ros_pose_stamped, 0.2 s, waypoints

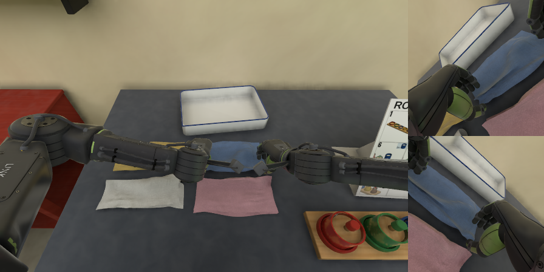R 422 -195 45, 9 2 -100, 99 13 9, 35, tips 15 22 124, 21 72 125, 4 72 125, -13 72 121, -27 75 109. L 430 -4 42, 9 -2 -100, -99 12 -10, 36, tips 15 -21 124, 21 -72 125, 4 -72 125, -12 -73 121, -27 -75 109. Base. Head 0 50. Camera 99 -1 572, 64 0 -77, 0 -100 0
right_pose: {position: {x: 0.4219, y: -0.1954, z: 0.0452}, orientation: {x: 0.658, y: 0.752, z: 0.039, w: 0.026}}
right_gripper: {position: 0.0354}
right_thumb: {thumb_x: 0.0152, thumb_y: 0.0218, thumb_z: 0.1239}
right_index: {index_x: 0.0208, index_y: 0.0725, index_z: 0.1250}
right_middle: {middle_x: 0.0038, middle_y: 0.0720, middle_z: 0.1251}
right_ring: {ring_x: -0.0127, ring_y: 0.0725, ring_z: 0.1212}
right_little: {little_x: -0.0273, little_y: 0.0747, little_z: 0.1094}
left_pose: {position: {x: 0.4295, y: -0.0035, z: 0.0425}, orientation: {x: -0.662, y: 0.748, z: -0.038, w: 0.029}}
left_gripper: {position: 0.0363}
left_thumb: {thumb_x: 0.0152, thumb_y: -0.0209, thumb_z: 0.1242}
left_index: {index_x: 0.0206, index_y: -0.0721, index_z: 0.1252}
left_middle: {middle_x: 0.0041, middle_y: -0.0723, middle_z: 0.1251}
left_ring: {ring_x: -0.0125, ring_y: -0.0731, ring_z: 0.1215}
left_little: {little_x: -0.0272, little_y: -0.0745, little_z: 0.1089}
base: {forward: 0.0000, left: 0.0000, turn_left: 0.000}
head: {pan: 0.000, tilt: 0.873}

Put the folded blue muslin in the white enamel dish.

right_pose: {position: {x: 0.4223, y: -0.1954, z: 0.0443}, orientation: {x: 0.658, y: 0.752, z: 0.039, w: 0.026}}
right_gripper: {position: 0.0362}
right_thumb: {thumb_x: 0.0153, thumb_y: 0.0215, thumb_z: 0.1239}
right_index: {index_x: 0.0216, index_y: 0.0728, index_z: 0.1252}
right_middle: {middle_x: 0.0038, middle_y: 0.0719, middle_z: 0.1251}
right_ring: {ring_x: -0.0127, ring_y: 0.0724, ring_z: 0.1212}
right_little: {little_x: -0.0270, little_y: 0.0746, little_z: 0.1093}
left_pose: {position: {x: 0.4296, y: -0.0041, z: 0.0408}, orientation: {x: -0.662, y: 0.748, z: -0.037, w: 0.029}}
left_gripper: {position: 0.0361}
left_thumb: {thumb_x: 0.0152, thumb_y: -0.0210, thumb_z: 0.1242}
left_index: {index_x: 0.0206, index_y: -0.0719, index_z: 0.1251}
left_middle: {middle_x: 0.0040, middle_y: -0.0723, middle_z: 0.1250}
left_ring: {ring_x: -0.0124, ring_y: -0.0731, ring_z: 0.1214}
left_little: {little_x: -0.0271, little_y: -0.0746, little_z: 0.1088}
base: {forward: -0.0001, left: 0.0000, turn_left: 0.000}
